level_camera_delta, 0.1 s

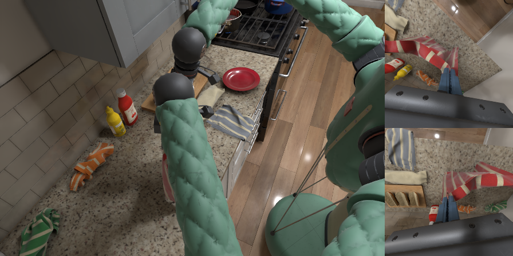R -76 555 580, -19 98 5, -17 2 -99, 2. L -102 553 405, -16 98 8, -2 8 -100, 2. Base. Camera 1366, -6 76 64, 100 8 0

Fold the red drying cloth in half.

R523479502500514501499 L500478506498513502498 B500500500
